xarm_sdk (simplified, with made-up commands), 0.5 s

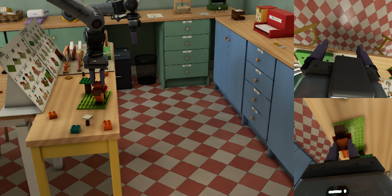R 304 -441 864, -1 0 -100, -98 17 1, 31. L 495 170 894, 0 0 -100, 0 -100 0, 94. Base. Camera 416 -1845 1389, 6 91 -40, 100 -9 -4
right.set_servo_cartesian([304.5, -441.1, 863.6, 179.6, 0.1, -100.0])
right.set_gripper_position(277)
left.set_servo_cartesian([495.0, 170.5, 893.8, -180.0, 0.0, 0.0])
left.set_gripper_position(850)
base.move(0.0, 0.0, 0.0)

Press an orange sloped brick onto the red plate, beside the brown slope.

right.set_servo_cartesian([305.3, -443.6, 855.5, 179.8, 0.0, -98.6])
right.set_gripper_position(199)
left.set_servo_cartesian([494.9, 170.8, 893.7, -180.0, 0.0, 0.0])
